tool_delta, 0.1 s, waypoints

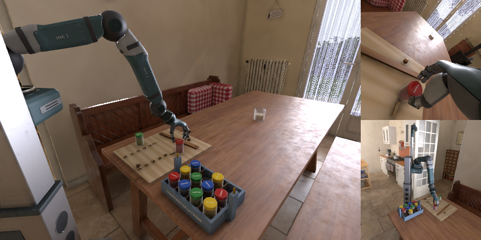R -16 470 862, 0 100 0, 86 0 50, 51, tips 15 14 125, 24 80 126, 6 80 125. Base. Camera 1303, -1 39 92, 100 2 0

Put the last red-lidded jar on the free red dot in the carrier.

R500500511500500501501t500500500i500500500m500500500 B500500500
